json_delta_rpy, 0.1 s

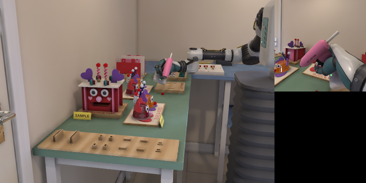R 510 -304 116, 51 70 -51, 74 -5 67, 0, tips 14 20 124, 19 34 103, 5 37 103, -9 26 75, -18 29 81. Base. Camera 334 1191 434, 18 -95 -27, -98 -19 0

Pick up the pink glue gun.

{"arm": {"position": {"x": 12.3, "y": -20.5, "z": -0.3}, "rotation": {"roll": -5.1, "pitch": -4.9, "yaw": -1.8}}}
